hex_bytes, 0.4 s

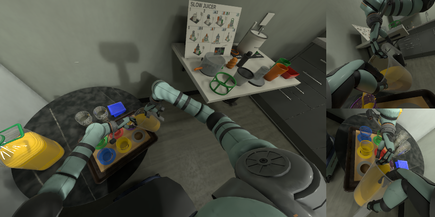R 37 564 312, 42 89 -16, -89 44 9, 49, tips 12 9 105, 18 72 106, 4 71 106. L -66 628 271, 66 75 6, -42 44 -79, 0, tips 13 -35 104, 17 -45 105, 4 -45 104. Base. Head -29 39. Camera 1172, 14 83 54, 99 -16 0

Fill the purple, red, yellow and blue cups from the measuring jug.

8008008008008008009298008008008008008008008008008028087FC800800800FFF800800800800800800800800800800800800800800
